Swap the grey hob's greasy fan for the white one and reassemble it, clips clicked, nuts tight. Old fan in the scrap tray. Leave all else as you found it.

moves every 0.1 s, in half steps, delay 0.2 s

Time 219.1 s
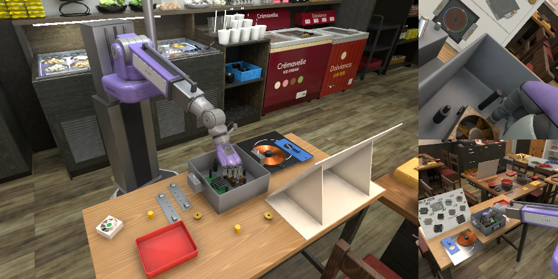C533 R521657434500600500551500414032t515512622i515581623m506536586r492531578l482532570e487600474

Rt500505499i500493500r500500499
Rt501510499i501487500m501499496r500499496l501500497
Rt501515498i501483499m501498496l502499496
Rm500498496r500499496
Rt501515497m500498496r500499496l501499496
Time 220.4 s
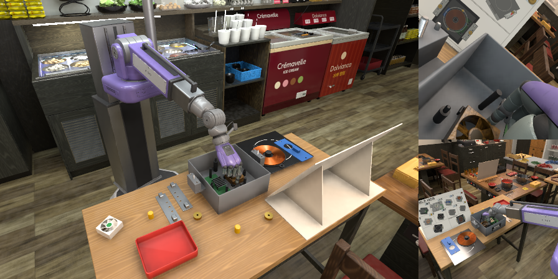C533 R521657434500600500551500414027t515514622i515580623m507532575r492528568l484530559e487600474

R496410498
R494390495
R482392477m500501498r500501498
R462410451
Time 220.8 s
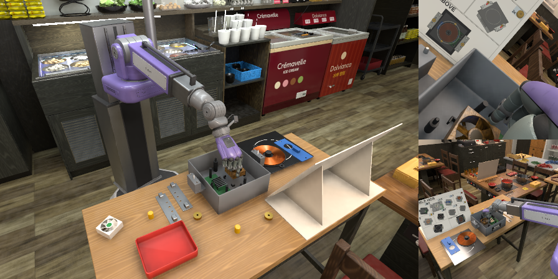C533 R521646434500600500551500414027t515514622i515580623m507531571r492528566l483531557e487591474

R443438423
R433460409500502500500
R428476404
R426484403
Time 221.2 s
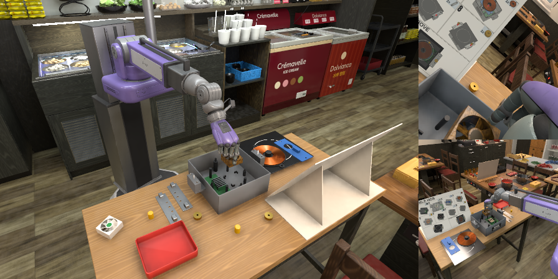C533 R515629426500600500551500414027t515514622i515580623m507532569r492529565l483531557e482577467

R425490402500502500500
R426498400
R426512403
R428526404497502501500
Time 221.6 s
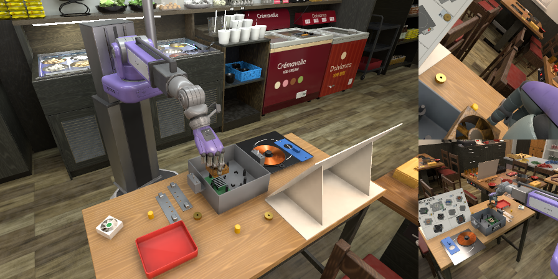C533 R501625407500600501550500413027t515514622i515580623m507532569r492529565l483531557e471574451

R429536407497504501500
R432542410
R432546410
R432544410
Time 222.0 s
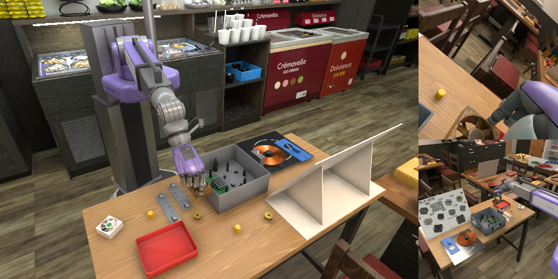C533 R488630388500600500549500413027t515514622i515579623m507532569r492529565l483531557e461578434

R433548413500502500500
R436550415
R448550430
R463550454497502501500
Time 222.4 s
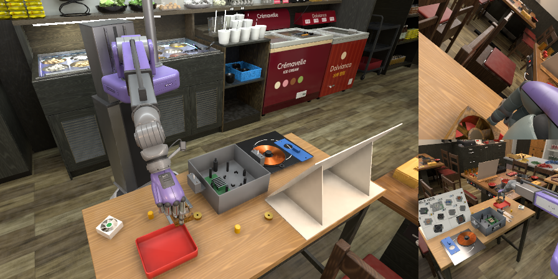C533 R475639371500600501548500412027t515514622i515579623m507532569r492529565l483531557e451586417

R482538479
R493520496
R499504502
hold
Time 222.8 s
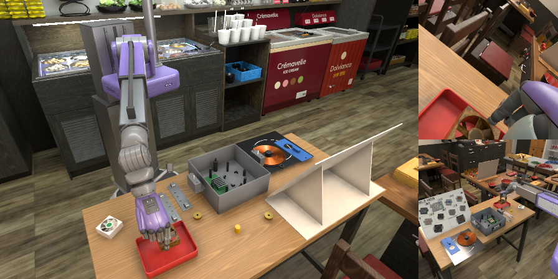C533 R467649360500600500547500412027t515514622i515579623m507532569r492529565l483531557e445594407

hold
hold
hold
R500512500
R500526500
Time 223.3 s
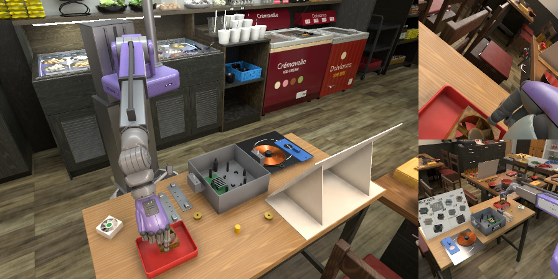C533 R467650360500600500547500412027t515514622i515579623m507532569r492529565l483531557e445595407

R499536502
R499534502
R499526502
R499516502
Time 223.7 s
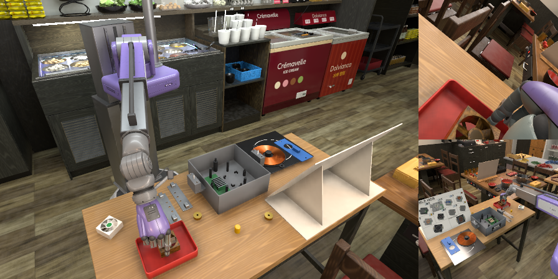C533 R467655360500600500547500412027t515514622i515579623m507532569r492529565l483531557e445599407

Rt500515498r499500498l501500500
hold
hold
Rt500507499i501493500r500500499
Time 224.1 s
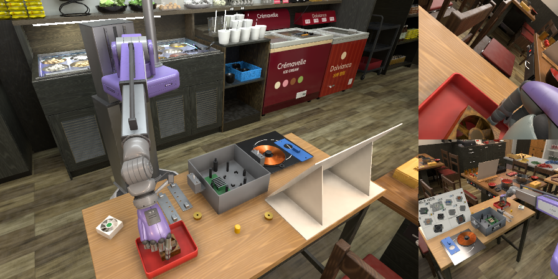C533 R467658360500600500547500412027t515514622i515580623m507532569r492529564l483531557e445603407

Rt501500500i500501500r500500501l500500501
Rt500499500
hold
Rt500499500i499500500r500500499
Rt500499500i500501500r500500499
Rt500494500i500504500m500500501r500501500
Ri500505500m500501508r500501506l500501504
Rt500496500m500502509l500500508
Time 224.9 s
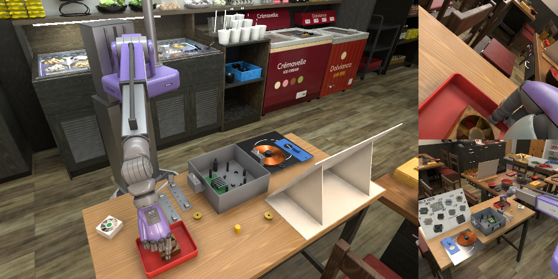C533 R467658360500600500547500412032t515510622i515583623m507532570r492529565l483531557e445603407

Rt500499500i500502500m500502509r499500503l500501510
Rm500503508r499501503l500500506
Rm500502507r499501503
R499488502i500501500m500501503r500501503l500501502
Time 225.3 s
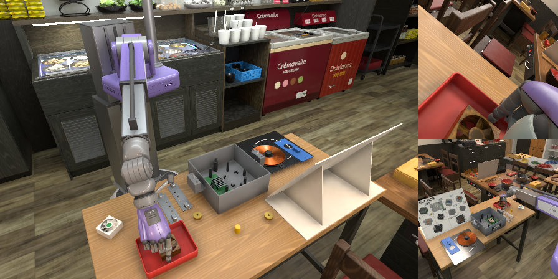C533 R467658360500600500547500412039t515506622i515587622m507534579r492529571l482531565e445603407

R499470502m500501502r500501503l500501502
R483454507500494500500m500501502r500501503l500501502
R453450516500482500500m500501503l500501502
R420460528500470500500r500500502
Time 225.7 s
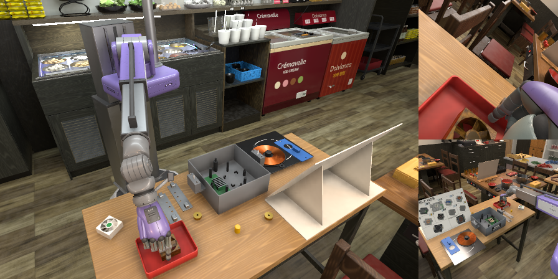C533 R467655360500600500547500412040t515506622i515588622m507536584r492531576l482532567e445601407

R396478536500462500500l500500501
R385490539501458498500l501500502
R382496540501458498500
R382498540502458501500
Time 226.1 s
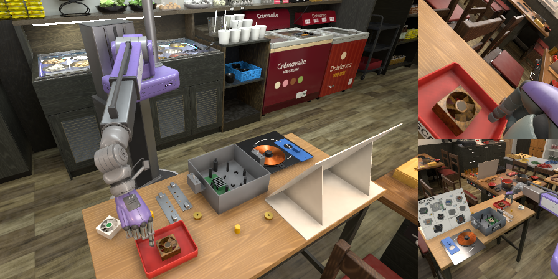C533 R448649367500600499567500426041t515507622i515588622m507537587r491531578l482533570e425594410

R382500540502456501500
R396504536502460501500
R417512529500468500500
R448514518502480501500
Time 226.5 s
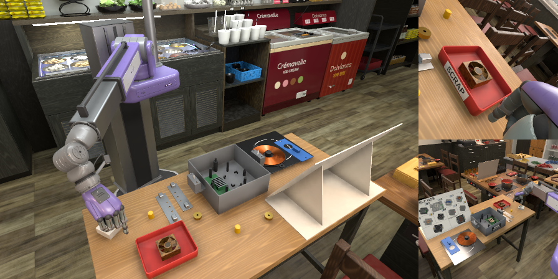C533 R429649373500600500583500444041t515507622i515588622m507537587r492531579l482533570e407594411

R475510509
hold
R499500502500500500500
hold
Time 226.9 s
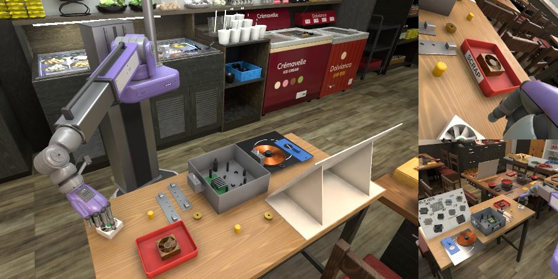C533 R420651376500600500589500455041t515507622i515588622m507537587r492531579l482533570e396596410

hold
R501518503
R501534503
R501542503
R501532503
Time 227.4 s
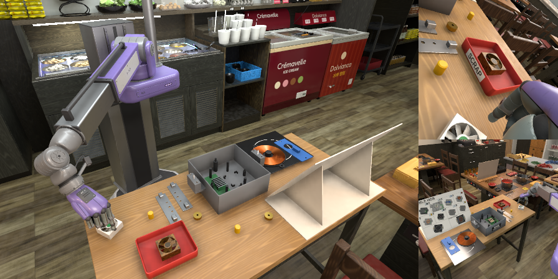C533 R420653377500600500589500455041t515507622i515588622m507537587r492531579l482533570e396597410

R501520503
hold
hold
hold
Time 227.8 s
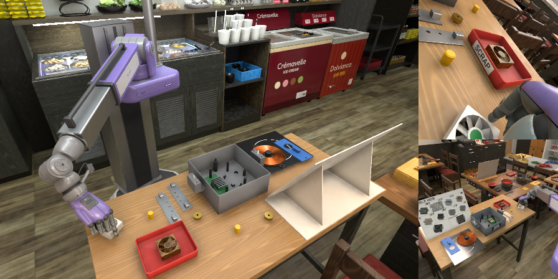C533 R420659377500600500589500455041t515507622i515588622m507537587r492531579l482533570e396603411

hold
R500498500i500498500
Rt500504500i500495501
Ri500494501
Ri500493501
hold
Rt500501500i500498500
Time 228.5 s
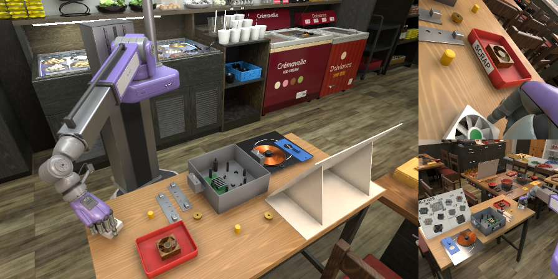C533 R420659377500600500589500455035t515510622i515583623m507537587r492531579l482533570e396603410

Rt500502500i500504500
Rt500501500i500501500m500499499r500500499
Rt501508499i501492500m500498497r500499497l500499498
Rt501514498i501484500m500498496r500499496l501499496
Rt501515498i501485499m500498496r500499496
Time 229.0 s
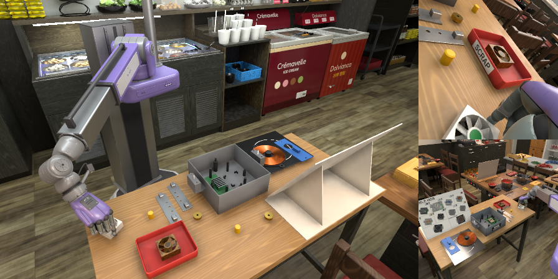C533 R420659377500600500589500455033t515511622i515582623m507536587r492531578l482532570e396603410

Rt501515498i501486499m500498496r500499496l502500496
Rm500498496r500499496l501500496
Rm500499496r500499496l501499496
Rm500499496r500499496l501499496
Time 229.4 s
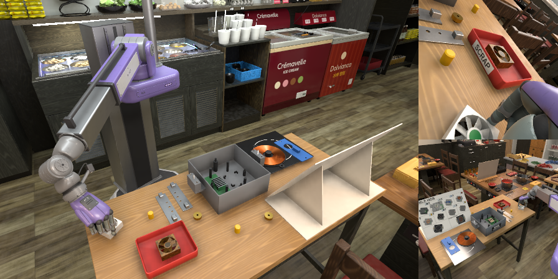C533 R420659377500600500589500455029t515513622i515579623m507534582r492530575l483532566e396603410

Rm500499496r500499496l501500496
R499494502m500499496r500499496l500500497
R499486502m500499496r500499496l500500497
R510474507500502500500m500500496r500500496
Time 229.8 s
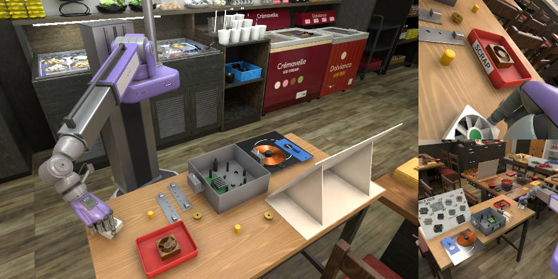C533 R420659377500600500589500455028t515513622i515579623m507532577r492529570l484531560e396603410

R529460517500504500500
R554448530500508500500
R576442544500512500500m500501497r500500497
R589440553500514500500
